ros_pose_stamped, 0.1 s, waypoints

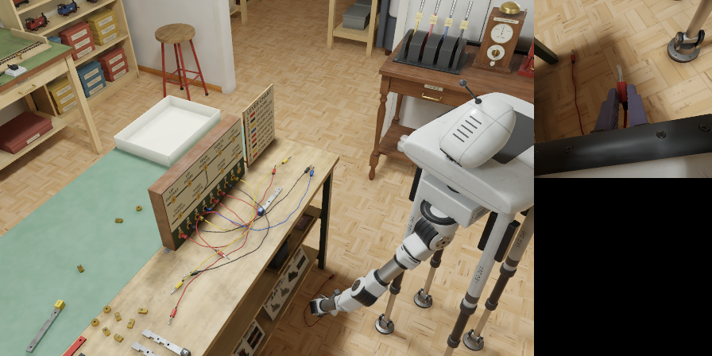R 331 -326 204, -70 -14 -70, -19 98 0, 14. Base. Camera 1316 556 2157, -43 -62 -66, -81 59 -3
pose: {position: {x: 0.3308, y: -0.3260, z: 0.2038}, orientation: {x: 0.088, y: -0.918, z: 0.039, w: 0.386}}
gripper: {position: 0.0136}
base: {forward: 0.0000, left: 0.0000, turn_left: 0.000}

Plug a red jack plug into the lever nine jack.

pose: {position: {x: 0.3308, y: -0.3259, z: 0.2322}, orientation: {x: 0.088, y: -0.918, z: 0.040, w: 0.385}}
gripper: {position: 0.0000}
base: {forward: -0.0007, left: -0.0003, turn_left: 0.000}
